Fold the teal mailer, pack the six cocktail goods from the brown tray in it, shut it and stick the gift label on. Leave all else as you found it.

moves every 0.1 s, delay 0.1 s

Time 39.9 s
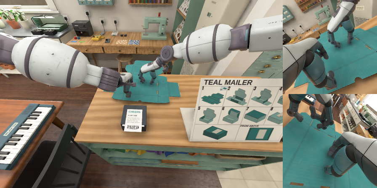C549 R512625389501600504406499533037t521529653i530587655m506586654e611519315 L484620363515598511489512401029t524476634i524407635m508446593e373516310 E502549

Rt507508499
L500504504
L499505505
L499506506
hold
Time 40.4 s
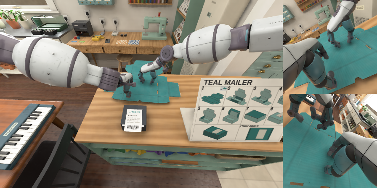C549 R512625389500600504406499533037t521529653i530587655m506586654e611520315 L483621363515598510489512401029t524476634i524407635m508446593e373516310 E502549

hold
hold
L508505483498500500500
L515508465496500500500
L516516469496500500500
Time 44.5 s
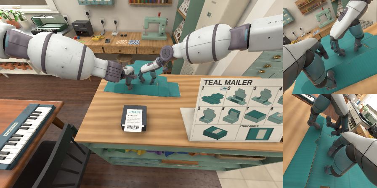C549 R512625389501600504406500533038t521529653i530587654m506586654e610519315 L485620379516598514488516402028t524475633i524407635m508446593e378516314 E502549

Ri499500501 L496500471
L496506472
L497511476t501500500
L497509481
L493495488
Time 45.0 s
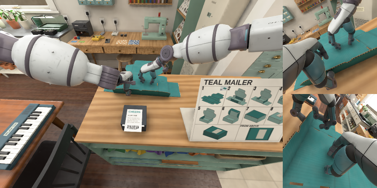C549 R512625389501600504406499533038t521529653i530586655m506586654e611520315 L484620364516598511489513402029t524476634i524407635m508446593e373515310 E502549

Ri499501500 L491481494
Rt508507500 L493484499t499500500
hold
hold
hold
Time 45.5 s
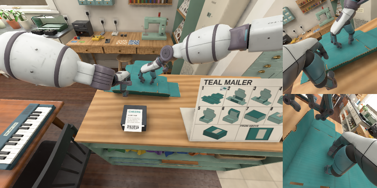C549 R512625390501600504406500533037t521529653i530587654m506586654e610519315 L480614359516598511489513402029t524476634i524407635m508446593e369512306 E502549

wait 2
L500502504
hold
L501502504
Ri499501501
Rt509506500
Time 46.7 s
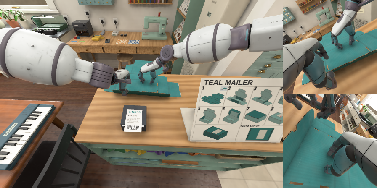C549 R512624389501600504405500533037t521530654i530587655m506586654e611519314 L479611359516598511488513401029t524476634i524407635m508446593e367509303 E502549

R496506471498495497500t504502499 L482473508498500499500e485486478
R496503467498494496500t497497500e502493497 L471474515496499497500e479488471
R496501467497493495500t493495500e503496498 L463475522494499496500e477490468
R496499469497493495500t493495500i502500500 L460477525493500495500
R496502477497495496500 L461476526494500495500
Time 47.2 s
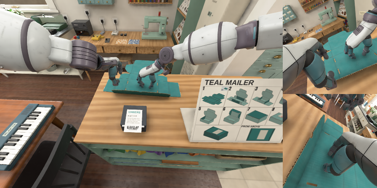C549 R510624375505600502403505524035t526532653i528587655m506586654e613515312 L467596364519598506490508401029t524476634i524407635m508446593e357502289 E502549

R498511489 L461477526494499495500
R500514497499499499500 L471482520495499496500
R502513499i500501500 L486492510
R503513499i500503500
Ri501504501
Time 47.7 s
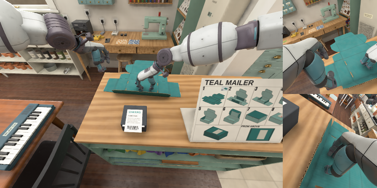C549 R509624370508600500402508520036t522529653i529584654m506586654e613515312 L452586375526596497490500400029t524476634i524407635m508446593e352499279 E502549

Rm500501500
hold
Ri501504502
Ri501505502 L500502500
L500502499
Ri501506502 L500501500
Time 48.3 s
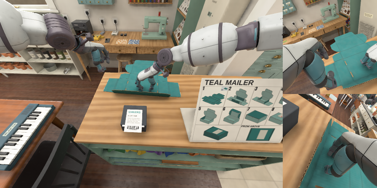C549 R508624370507600500402507520037t522529653i530585654m506587654e613515312 L452586374526597497490500400029t524476634i524407635m508446593e351499279 E502549

hold
Ri501506502
Ri501507502
R502515499
R502518499
R503520498i501508502
R503521498i501509502
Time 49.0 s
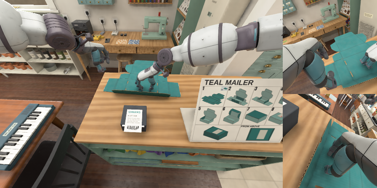C549 R508624370506600500402506520036t522529653i530584654m506587654e613516312 L452586374526597497490500400029t524476634i524407635m508446593e351499279 E502549

R503522498i501510502
hold
R504523498i501512502
Ri501512503
Ri501513503
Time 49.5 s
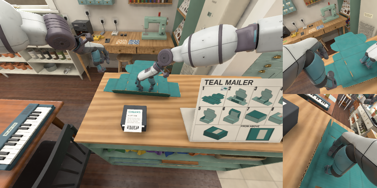C549 R508625370505600500402505520036t522529653i530584653m506587654e614517312 L452586374526597497490500400029t524476634i524407635m508446593e351499279 E502549

R503523498
Ri501514503m499500501
hold
Ri501515503
Ri501516504
hold
Ri501517504 Lt501501502i500498504m500500502
R503524499i502518503m500500501 Lt501508511i500489513m499498518
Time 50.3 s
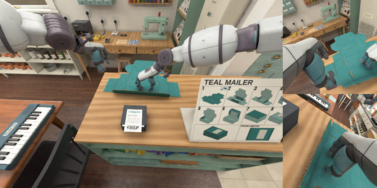C549 R508624370505600500402505520036t522529653i530584654m505587655e614517312 L452586374526597497490500400029t524476634i524407636m508446593e351499279 E502549

Lt500521518i502475518m498476546
Ri502519503m501500501 Lt498531516i503473514m498448556
Lt500527507i506479505m499436540
Ri501520502 Lt498517500m499452516
Ri501521502 Li503494499m500470502
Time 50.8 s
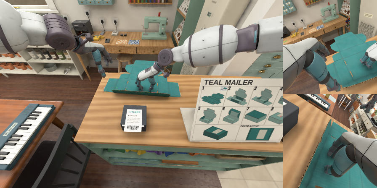C549 R508624370505600500402505520036t522529653i530584655m506587655e614518312 L452586374526597497490500400106t524509653i528375655m506390654e351499279 E502549

Rm501500500
Ri501522502m501500500
Rm500499500
Ri501522502m499500500
Ri500522502
Ri501523502
Ri501523503 L498502503
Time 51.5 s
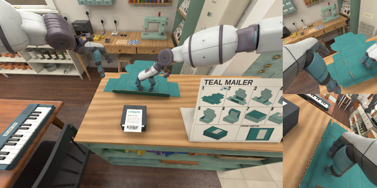C549 R508624370505600500402505520037t522529653i530585654m506587654e614518312 L452586374526597497490500400119t522513652i530372654m506370654e351499279 E502549

L497502503
Ri501524503 L495502503
L492502504499499500500
L490501504499498500500
L488500503499498499500
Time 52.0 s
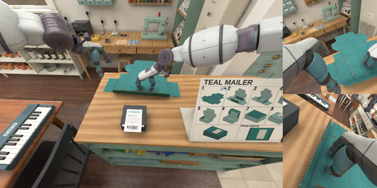C549 R508624370505600500402505520037t522529653i530586654m506587655e614518312 L449586374526597497491499400119t522513652i530372654m506370654e350499278 E502549

Ri501524502 L486500503499498499500e495499491
L484499503499497500500e495497490
Ri502525502 L483499502499497500500e495497489
L482500501498497499500e494499488
L481500501498497499500e493500487
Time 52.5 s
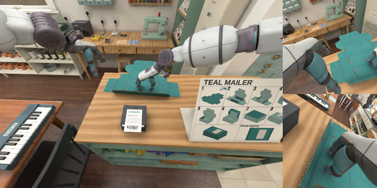C549 R509625370505600500402505520037t522529653i530586654m506587655e614518312 L442584374527596497496498400119t522513652i530372654m506370654e347499273 E502549

L479499501498496499500e493500486
Ri501525502 L477499501498496498500e492501484
L477499500498496498500e491503483
Ri501526502 L477500499498496498500e491502482
L477500498498496497500e492502482
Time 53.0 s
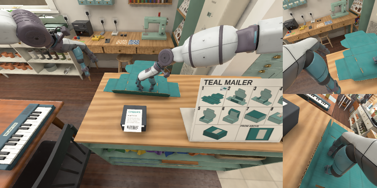C549 R509625370505600500402505520037t522529653i530586654m506587655e614518312 L431583372530595497503495400119t522513652i530372654m506370654e342500265 E502549

Rm501500499 L476500498498496497500e491504481
L476501496497496497500e490507480
L477501496497496496500e491507481
Rm500500501 L477502495497495495500e491508480
L478502495497496495500e491509480
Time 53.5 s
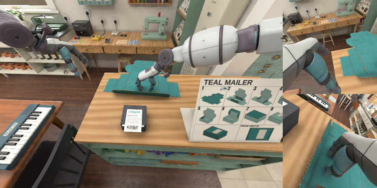C549 R509625370505600500402505520037t522529653i530586654m506587654e614518312 L419582369537593496510491401119t522513652i530372654m506370654e337503255 E502549

Ri501527502 L480503494497496495500e491511480
L481504494497496494500e491514480
Rm499500500 L482505494497497493500e491517481
L484505494497497493500e492517482
L487506495497497492500e492517482
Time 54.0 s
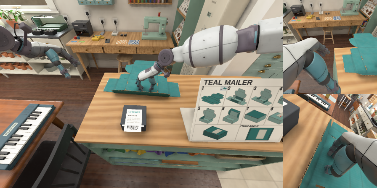C549 R509625370505600500402505520037t522529653i530586655m506587655e614518312 L410582364548588495516485402119t522513652i530372654m506370654e332510244 E502549

L490507494497498491500e493520484
L492507495498499491500e493522484
L494508495498499490500e494524486
R500524499i502527501 L496508497497499490500e495526490
L498509498497500490500e495529490
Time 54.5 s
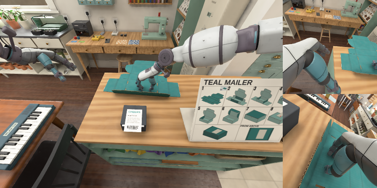C549 R509625370505600500402505520037t522529653i530586655m505587655e614518312 L407584359562578493516479404119t522513652i530372654m506370654e328522235 E502549

L499511499498501490500e497532494
Ri502527502 L499512501498501489500e498534496
Rm501500500 L500514503498501489500e498537499
L502516505498502490500e501541501
L504519508498503490500e502542505
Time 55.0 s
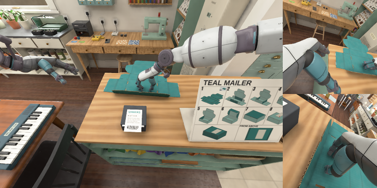C549 R509625371505600500402505520037t522529653i530587654m506587655e614518312 L408588358575565490510473404119t522513652i530372654m506370654e326539232 E502549

L508517511498504489500e505544511
R500523499i501526502 L511518512498505490500e507544513
Rm499500500 L515521513498507490500e510545518
L520519515499508490500e512542522
L524518517500508490500e515540526
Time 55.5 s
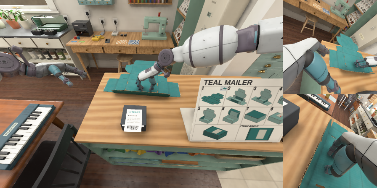C549 R509625370505600500402505520038t522529653i530587655m506587655e614518312 L415596361584549479495470405119t522513652i530372654m506370654e329562238 E502549

R500523499 L527517518500508491500e517538528
L529514520499509491500e519533532
L530514521499509492500e521531535
L530513524499508493500e522526536
L529513526499507493500e523521537
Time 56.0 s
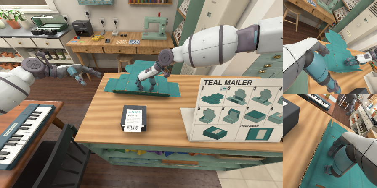C549 R509625370505600500402505520037t522529653i530587655m505587655e614518312 L431602369587535465474471408119t522513652i530372654m506370654e339581254 E502549

L527512528498507494500e524516539
L526513530498507495500e525512540
L525512531498506496500e526508540
L524510532497505497500e526504539
L524509531497505498500e526501539
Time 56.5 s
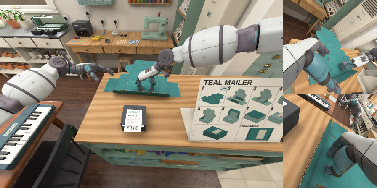C549 R509625370505600500402505520038t522529653i530587655m505587655e614518312 L445606382584525452459471413119t522513652i530372654m506370654e353590274 E502549

L525508531497505499500e527498539
Ri502525502 L525506530498505500500e527494538
L525503528498505500500e527491536
L524502526497505501500e527488535
Ri501525502 L522501525497505502500e527486533
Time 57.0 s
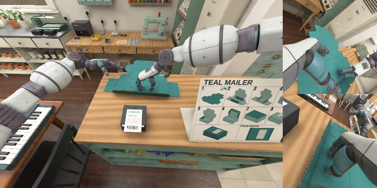C549 R509624370505600500402505520037t522529653i530587655m505587655e614518312 L459608395579521443450468420119t522513652i530372654m506370654e368588295 E502549

L520501524497505504500e526484531
L518501522496504505500e524482528
L514501520495503506500e522480526
L510500519494502507500e520478523
L506501518494501509500e518477521
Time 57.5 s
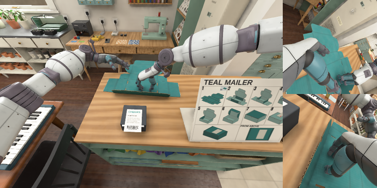C549 R509624370505600500402505520037t522529653i530587655m505587655e614518312 L469607405572522435447458427119t522513652i530372654m506370654e382579311 E502549

L503501517494501510500e517477519
L500501516493500510500e516477517
Ri501525501 L496500515493499511500e514477515
L493499514493499511500e514477513
L491498514493498511500e513478512
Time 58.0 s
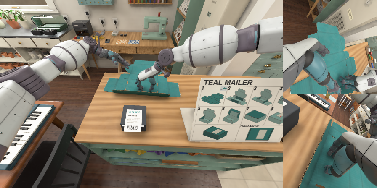C549 R509624370505600500402505520037t522529653i530587655m505587655e614518312 L469605412568527432456440433119t522513652i530372654m506370654e392568321 E502549

L491498514494497511500e511479510
L489496513495497511500e509479509
L489495512495497510500e509479508
Rm501500500 L489495511495497509500
L489495511496497509500
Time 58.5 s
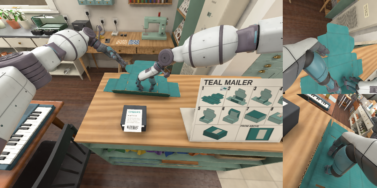C549 R509625370505600500402505520038t522529653i530587654m505587655e614518312 L464602417566532432472427438119t522513652i530372654m506370654e398557326 E502549

Ri501524502 L488495511496497509500
L489494510497497507500
L490494509497497506500e506485504
L491495508497498506500
Rm499500500 L492495508498498505500
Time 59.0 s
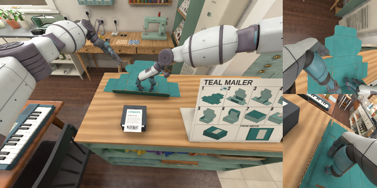C549 R509625370505600500402505520037t522529653i530587654m506587655e614518312 L459598421565537434486420441119t522513652i530372654m506370654e402549329 E502549

L493497507498498504500
Ri501523502 L493498506499498504500
L496499505499499503500
L497500504
L498502504499500501500
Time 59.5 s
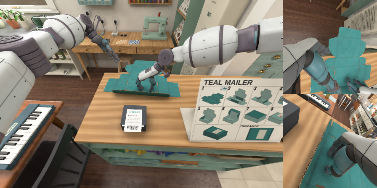C549 R509625370505600500402505520037t522529653i530587654m505587655e614518312 L456595423565540435494418443119t522513652i530372654m506370654e404545330 E502549

Ri502522502
Ri502522503
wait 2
Ri501522502
hold
L499504504
L499505505
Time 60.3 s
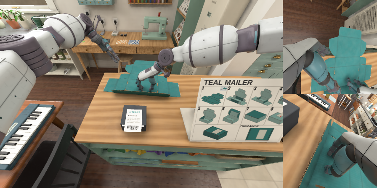C549 R509624370505600500402505520037t522529653i530586655m505587655e614518312 L455595423564541435494418443119t522513652i530372654m506370654e405545330 E502549

Ri501523501
L499504504
hold
hold
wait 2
Rm501500500
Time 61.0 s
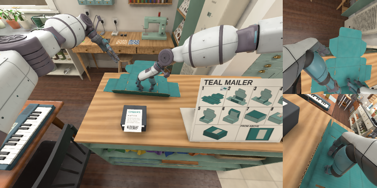C549 R509625370505600500402505520037t522529653i530587654m506587654e614518312 L455595423564541435494418443119t522513652i530372654m506370654e406545330 E502549

hold
Rm501501500
hold
hold
Rm499500500
Ri501523503
hold
Ri501522503
hold
hold
hold
Ri501523501
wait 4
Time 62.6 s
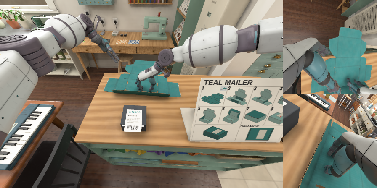C549 R509625370505600500402505520038t522529653i530587654m505587654e614518312 L455595423564541435494418443119t522513652i530372654m506370654e406545330 E502549

Ri501523502
hold
hold
hold
hold
hold
Ri502523502
hold
hold
hold
hold
hold
Ri501523502
hold
hold
hold
hold
hold
Ri501522502
hold
hold
Ri501522503
hold
hold
Ri501522502
hold
hold
hold
Ri501523501
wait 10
L500507505498493503500t500493501i500502500m500503500
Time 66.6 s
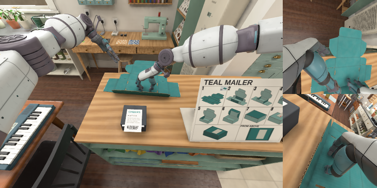C549 R509625370505600500402505520038t522529653i530587654m505587654e614518312 L455595423564541435494418443119t522513652i530372654m506370654e406545330 E502549

L501510506497487507500t500489501i500506500m500506500e477494490
L501512505496484508500t499487501i500508500m500509500e475491490
L502511505496484508500t499489500i500508499m500511500
L503512506496484508500t499489500i500508499m500511500
L503511507497484508500t500489500i500509500m500511500
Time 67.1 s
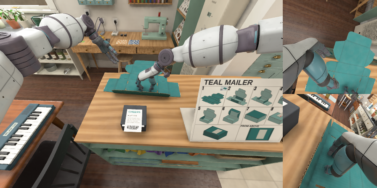C549 R509624370505600500402505520038t522529653i530587654m505587654e615518312 L457599425573546449518416449095t521498653i530383655m506381654e398542327 E502549

L503512506497484508500t500489500i500510500m500511500
L502511506496484509500t500489500i500510500m500511500
L502511506496484509500t500489500i500511500m500511500
Ri502523503 L503511506496484508500t500490500i500511500m500511500
Ri502522503 L503512505496485508500t500491500i500511500m500511500
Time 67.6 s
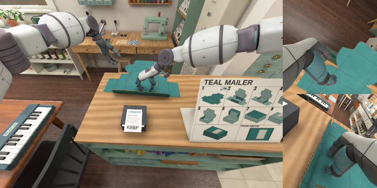C549 R509624370505600500402505520038t522529653i530587654m505587654e614518312 L459604427577556469544418463062t521481653i530399655m506399654e393538325 E502549

L504512506496485509500t500501500i500502500m500501500e505488501
L504512506496484509500t501489498i500508499m500504499e507488503
Ri501523502 L504512506496484509500t500501500i500502500m500502500e509490504
L503514506496485508500t500498500i500504500m500505500
L503515506496486507500t500503501i500499501m500500501
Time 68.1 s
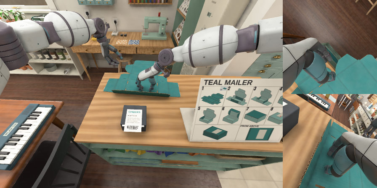C549 R509624370505600500402505520037t522529653i530586655m505587654e614518312 L461609430574566487564425484045t521473653i530409654m506407654e395534326 E502549

L503520506497491502500t501488498i500508499m500503499
Ri501523501 L502525506498497497500t500500501i500501500m499501500
L500530506499500494500t500496499i500504499m500503499
L500529507500500493500t499505501i500497501m500501501
L502528506500500493500t500503500e503519502
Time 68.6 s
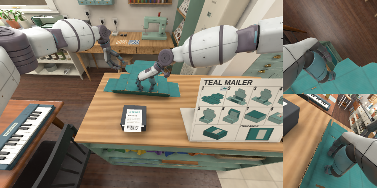C549 R509625370505600500402505520038t522529653i530587654m505587654e614518312 L462620431576565492564424493039t522471653i530413654m506410654e399539328 E502549

L505525504499500492500e504518502
L509520504499500490500i500499500
L512517503499500487500
L515513502499500486500
L516510502499499486500t500499500i500503500m500502500
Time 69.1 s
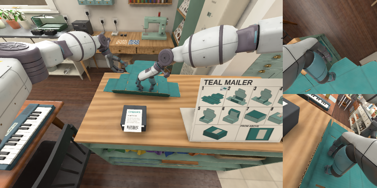C549 R509625370505600500402505520038t522529653i530587654m505587654e614518312 L467629432586550491549413495043t521474653i530410655m506410655e400550328 E502549

L517507502499499487500t500498500
L515507501499500489500t501489499i500508499m500504499
L514507501499500489500t500498500i500501500m500502500
L514507502499500489500t500494499i500504499m500503499
L514507502499500489500t499504500i500497500m500499500
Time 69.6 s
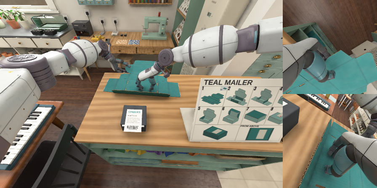C549 R509625370505600500402505520038t522529653i530587654m505587654e614518312 L477630431595530491530405497033t522468653i530415655m506414654e402559327 E502549

Ri501522503 L513505502499500490500i500498500m500499500
L508505501499500494500t500504501
L503504502
hold
hold
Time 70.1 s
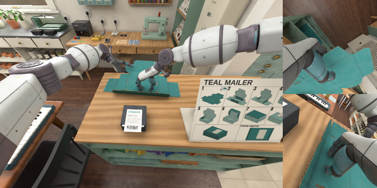C549 R509624370505600500402505520037t522529653i530586655m505587654e614518312 L482630431598519490519402498038t521471653i530413654m506413654e404565327 E502549

L501504503500500498500t500497500i500501500m500501500
L504504503500500497500t500494500i500504500m500505500e502501501
L505505502499500497500t500494500
Ri501523501 L504503503499500497500t500495500i500505500m500505500
L502504502t500496500i500505500m500505500
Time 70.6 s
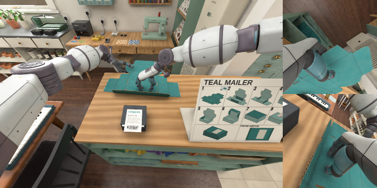C549 R509624370505600500402505520037t522529653i530586655m505587654e614518312 L483631430598515490515401498028t522466653i530417654m506417654e405565327 E502549

Lt500496500m500505500
Lt500496500i500505500m500505500
L499503503t500496500i500505500m500505500
Lt500496500i500505500m500505500
Ri502522502 L500503503501500499500t499496500i500505500m500505500
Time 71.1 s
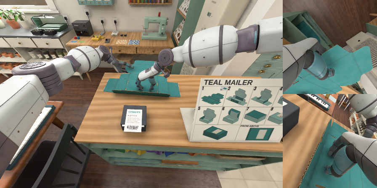C549 R509625370505600500402505520038t522529653i530587654m505587654e614518312 L484631430598514490514401498015t522460653i530424655m506425654e405566327 E502549

L499499502506501496500t499495500i500505500m499500500
L498494501512503494500t500495500i500505500m500499500
L497491501516504493500t500495500i500501500m500498500
L498490501517504493500t500495500
L498491501516504493500t500495500
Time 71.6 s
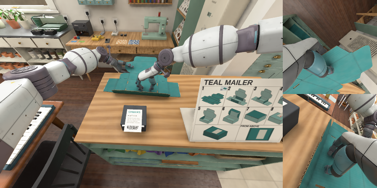C549 R509625370505600500402505520038t522529653i530587654m505587654e614518312 L484627430599508487505402479006t521453653i530428655m506426655e399568324 E502549

L498490501516504493500t500497499i500505499m500501500e484508489
Ri501522503 L499490499517503495500t501489495i500513496m500505498e481505488
L499488497518503498500t503478490i499520492m500509496
Ri500522503 L498487496519503500500t504471485i499524489m500511495
L498488495519503500500t504472486m500508496
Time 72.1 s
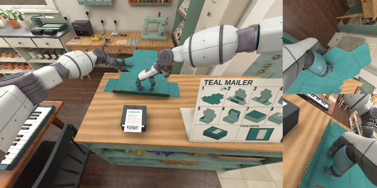C549 R509624370505600500402505520037t522529653i530587655m505587654e614518312 L483619428598505482495414450000t522447652i529430655m506429653e389572318 E502549

L498489495518503500500i500523490
L498489495518503500500
Ri501522501 L498490494517503501500
L498489493517503502500e483499488
L499489493516503502500
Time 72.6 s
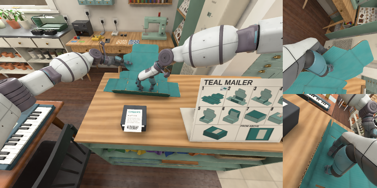C549 R509624370505600500402505520037t522529653i530586655m505587654e615518312 L483612423597513480493435424000t523447652i533430655m505430653e379574311 E502549

L499489492516503502500
L499489492516503502500
Ri501523502 L499489491516503502500
L499489489516503503500
L500490486515503505500
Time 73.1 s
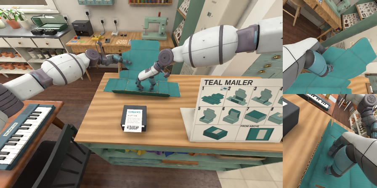C549 R509624370505600500402505520037t522529653i530586654m505587654e614518312 L482606417595523481491459409000t523448652i533430655m505431653e371574305 E502549

L500490485515503506500
L500490484514503506500e484491488
L500492482508503506500e485485491
L500494481503503507500e486480493
L501498479499503505500e487483492
